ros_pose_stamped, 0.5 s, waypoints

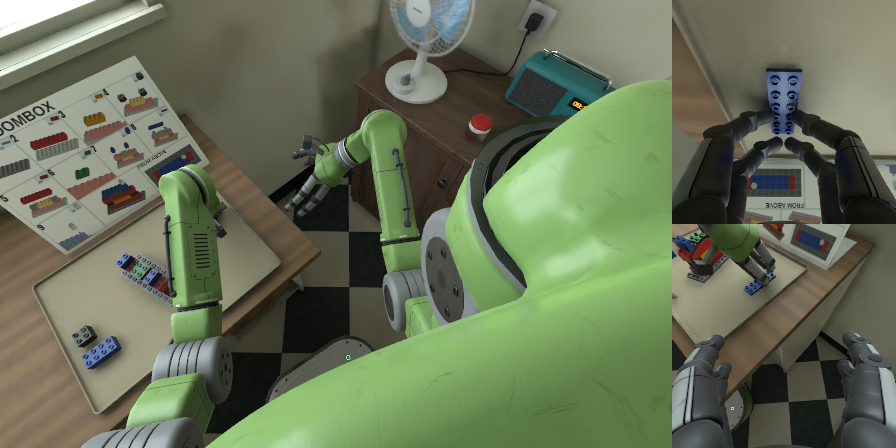R 500 -194 912, 41 58 -71, 81 -58 0, 126, tips 18 -74 146, 18 74 147, -18 74 147, -18 -74 147. L 601 42 831, 41 9 -91, -19 98 1, 17, tips 19 14 146, 18 -19 146, -18 -8 146, -18 9 146. Base. Camera 87 -35 1534, 39 -25 -89, -54 -84 0
right_pose: {position: {x: 0.5001, y: -0.1938, z: 0.9121}, orientation: {x: -0.822, y: -0.421, z: -0.340, w: 0.176}}
right_gripper: {position: 0.1261}
right_thumb: {thumb_x: 0.0185, thumb_y: -0.0743, thumb_z: 0.1463}
right_index: {index_x: 0.0184, index_y: 0.0738, index_z: 0.1467}
right_middle: {middle_x: -0.0184, middle_y: 0.0739, middle_z: 0.1468}
right_ring: {ring_x: -0.0184, ring_y: -0.0739, ring_z: 0.1468}
left_pose: {position: {x: 0.6007, y: 0.0421, z: 0.8315}, orientation: {x: -0.091, y: 0.972, z: 0.025, w: 0.216}}
left_gripper: {position: 0.0171}
left_thumb: {thumb_x: 0.0185, thumb_y: 0.0144, thumb_z: 0.1461}
left_index: {index_x: 0.0184, index_y: -0.0187, index_z: 0.1462}
left_middle: {middle_x: -0.0184, middle_y: -0.0084, middle_z: 0.1465}
left_ring: {ring_x: -0.0184, ring_y: 0.0085, ring_z: 0.1464}
base: {forward: 0.0000, left: 0.0000, turn_left: 0.000}

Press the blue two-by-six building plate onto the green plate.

right_pose: {position: {x: 0.5002, y: -0.1940, z: 0.9120}, orientation: {x: -0.822, y: -0.421, z: -0.340, w: 0.176}}
right_thumb: {thumb_x: 0.0179, thumb_y: -0.0735, thumb_z: 0.1472}
right_index: {index_x: 0.0184, index_y: 0.0742, index_z: 0.1470}
right_middle: {middle_x: -0.0184, middle_y: 0.0738, middle_z: 0.1470}
right_ring: {ring_x: -0.0184, ring_y: -0.0738, ring_z: 0.1470}
left_pose: {position: {x: 0.5994, y: 0.0439, z: 0.8417}, orientation: {x: -0.091, y: 0.972, z: 0.025, w: 0.216}}
left_gripper: {position: 0.0005}
left_thumb: {thumb_x: 0.0185, thumb_y: 0.0081, thumb_z: 0.1438}
left_index: {index_x: 0.0184, index_y: -0.0082, index_z: 0.1430}
left_middle: {middle_x: -0.0184, middle_y: 0.0028, middle_z: 0.1416}
left_ring: {ring_x: -0.0184, ring_y: -0.0024, ring_z: 0.1416}
base: {forward: -0.0001, left: 0.0001, turn_left: 0.000}
